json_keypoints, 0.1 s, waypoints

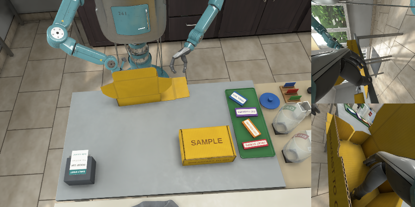R 465 -23 795, 2 2 -100, 69 72 3, 96, tips 15 -13 122, 21 104 124, 4 105 125. L 323 251 787, 77 -2 -64, -7 99 -11, 40, tips 15 -19 124, 21 -74 125, 4 -74 125. Base. Camera 1277 122 1950, -54 -2 -84, 5 100 -5
{"right": {"points": [462.6, -25.5, 914.6, 425.2, -64.5, 792.8, 505.8, 18.9, 796.6], "thumb": [15.1, -12.8, 122.2], "index": [21.0, 104.1, 124.5], "middle": [3.7, 105.4, 124.9]}, "left": {"points": [230.1, 253.3, 863.9, 320.6, 281.1, 784.2, 324.6, 221.8, 790.6], "thumb": [15.3, -19.4, 124.4], "index": [20.8, -74.4, 125.5], "middle": [3.7, -74.1, 125.2]}, "base": [0.0, 0.0, 0.000]}

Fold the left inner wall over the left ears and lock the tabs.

{"right": {"points": [461.1, -27.2, 898.7, 425.7, -63.7, 777.6, 499.9, 13.4, 779.9], "thumb": [15.2, -5.4, 123.5], "index": [20.9, 104.2, 124.4], "middle": [4.7, 94.4, 126.9]}, "left": {"points": [240.5, 252.6, 834.3, 330.4, 280.7, 754.2, 334.7, 221.2, 760.6], "thumb": [15.1, -19.5, 124.4], "index": [20.8, -74.4, 125.4], "middle": [3.6, -73.4, 125.1]}, "base": [0.0, 0.1, 0.000]}
